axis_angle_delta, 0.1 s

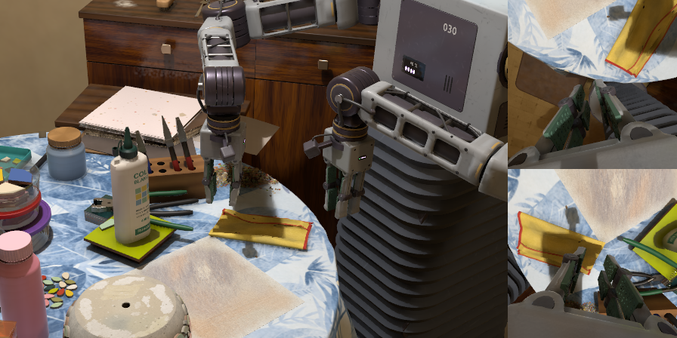R 572 -82 856, -1 -1 -100, 73 -68 0, 34. L 432 119 890, 0 0 -100, -4 -100 0, 20. Camera 1283 1019 1659, -50 -71 -50, -82 56 3

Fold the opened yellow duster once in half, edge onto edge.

right position: 0.0 0.0 0.0
left position: 0.4 -1.5 -0.9; rotation: 0.00 -0.02 1.00 9.4
